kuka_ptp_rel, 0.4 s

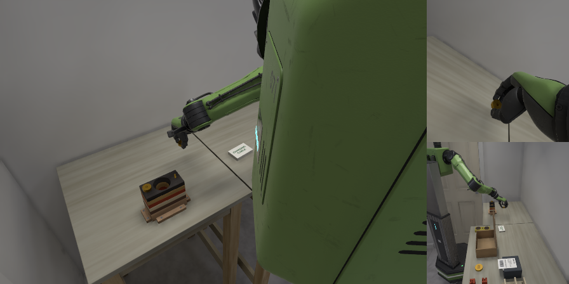R joints -32 56 102 -59 94, 319 -531 128, 5 -12 -99, 53 -84 13, 18, tips 16 32 123, 23 65 125, 7 65 125, -10 43 56. Torso joints 929. Base. Camera 155 163 686, 6 -78 -62, -100 -6 -2

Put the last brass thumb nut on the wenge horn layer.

PTP_REL {A1 -13.11, A2 10.69, A3 11.75, A4 5.37, A5 4.14}
GRIP(3.0)
